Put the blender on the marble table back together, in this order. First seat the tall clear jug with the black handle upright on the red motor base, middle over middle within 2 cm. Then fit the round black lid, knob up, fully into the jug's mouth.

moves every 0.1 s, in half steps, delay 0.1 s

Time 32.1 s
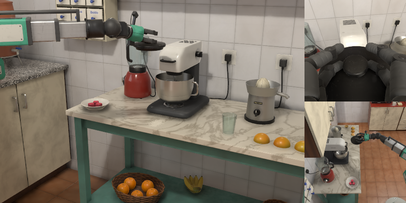C519 R492563660560526576579500438037t519473647i518526647m482530647r482470647e429547607

R419500580501496502500
R425500588500494500500
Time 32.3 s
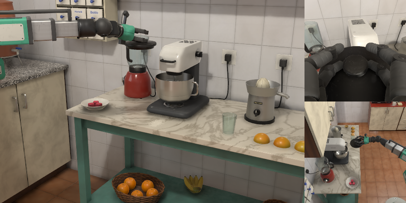C519 R482563669559526577579500439037t519473647i518526647m482530647r482470647e421547614

R436500594
R447500601500496500500
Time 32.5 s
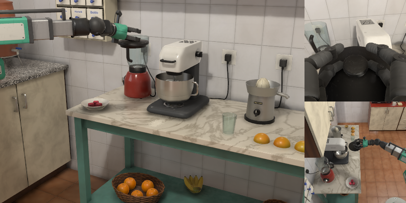C519 R475563679558526578580500440037t519473647i518526647m482530647r482470647e415547622

R457500607501496502500
R468500610501496502500
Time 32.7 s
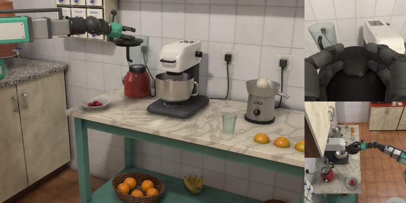C519 R469563690557526578581500441037t519473647i518526647m482530647r482470647e412547632

R476500612500496500500
R486500614500496500500
